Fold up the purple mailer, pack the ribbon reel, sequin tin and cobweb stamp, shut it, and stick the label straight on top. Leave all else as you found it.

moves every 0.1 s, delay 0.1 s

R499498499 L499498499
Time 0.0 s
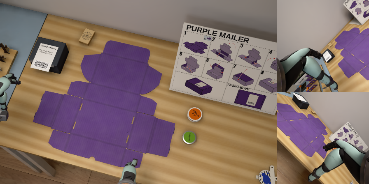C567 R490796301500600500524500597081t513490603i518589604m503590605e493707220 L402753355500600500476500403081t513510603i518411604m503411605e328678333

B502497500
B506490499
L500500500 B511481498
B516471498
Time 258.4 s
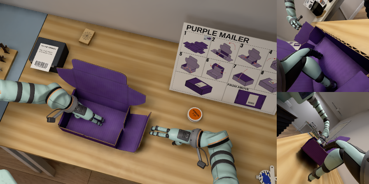C567 R520811339450585517420447528081t513491604i518588604m504590605e550746270 L450833364504600507404502529081t513508602i518411604m504410605e367750355

R487522506t500511500m500488500
R482511507t500509500i500489500m500488500
R478498508i500489500m500488500
R475488509t500502498i500495500m500488500
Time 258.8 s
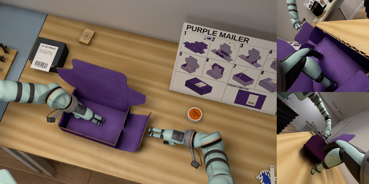C567 R513818341450585517420447528055t513505606i518571605m504575605e548749273 L450833364504600507404502529081t513508602i518411604m504410605e367750355

R473484509t500507499i500495500m500495500e497489506
R472485509t500509500i500497500m500495500e496489508
R471487510t500506500i500495500m500498500
R470490511t501517497i500486497m500492498
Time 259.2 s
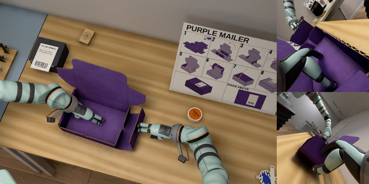C567 R503813345450585517420447528042t513511604i517565605m504566605e547745275 L450833364504600507404502529081t513508602i518411604m504410605e367750355

R470495511t502529492i500480495m500488497
R471501510t502526493i500485496m500491498
R476507509t499490502i500511502m500506502
R482512507m500512503
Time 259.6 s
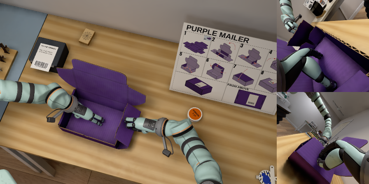C567 R490811349450585517420447528003t514535599i518547602m504554602e545745280 L450833364504600507404502529081t513508602i518411604m503410605e368750355

R489513503i500515503m500514503
R497513501t498485503m500504501
R503514499t498482503m500499500
R505514498t498477504
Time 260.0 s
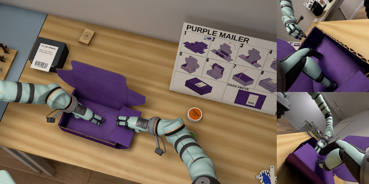C567 R486814351450585517420447528023t514530601i518564605m504567606e543748283 L450833364504600507404502529081t512508602i518411604m503410605e368750355

R506514498t498472505 Lt500497500
R507514498t498468505
R504514499t498462505 Lt501497500
R496514501t498458504 Lt501497501
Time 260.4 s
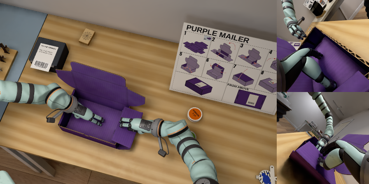C567 R489816350450585517420447528018t514534599i518564605m504564605e544750282 L449833364505600507404502529081t512508602i518411604m503410605e368750355

R490515503t497456503
R486516504t497455502
R499500503t497456501i500498500m500498500 L499501503500500500500t502496501m503509501
R501502503t497456499 Lm503508501
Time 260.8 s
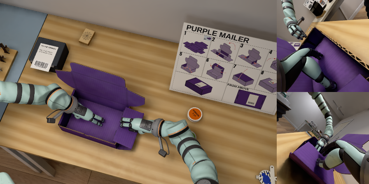C567 R489815350450585517420447528028t514523604i518564605m504564605e544748282 L450833363505600507404503529081t512509602i518411604m502413606e367751355

Rt498475495 Lm502505501
Rt498494498 Lm501501501
Rt498506501 Lm500500501
Rt499514503 Lt497499500m500499500
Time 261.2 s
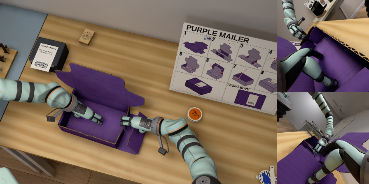C567 R489816351450585517420448528065t512485601i518562605m504562605e544749282 L450833365505600507404503529081t516507603i518411604m506416606e367749355

Rt499518502 Lt497499500m499498500
Rt500519501 Lt497499500m499497500
Rt500519500 Lt496499500m499496500
Rt501517499 L498504498m499495500
